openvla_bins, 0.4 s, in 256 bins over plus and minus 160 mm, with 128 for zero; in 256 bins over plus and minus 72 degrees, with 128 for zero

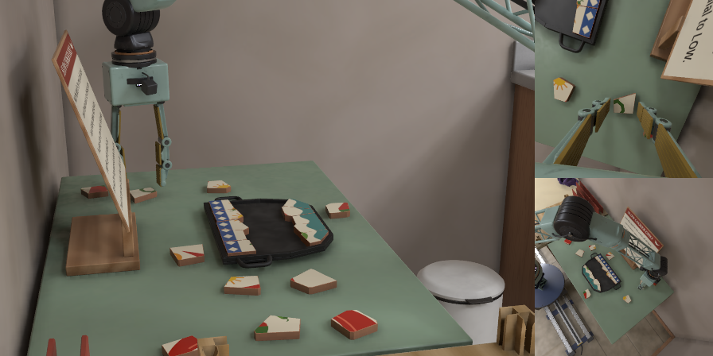R -264 -4 1651, 1 95 30, -93 13 -36, 68. Base. Camera 539, -1 -95 -30

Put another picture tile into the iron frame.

128 138 131 128 128 128 98 128 128 128
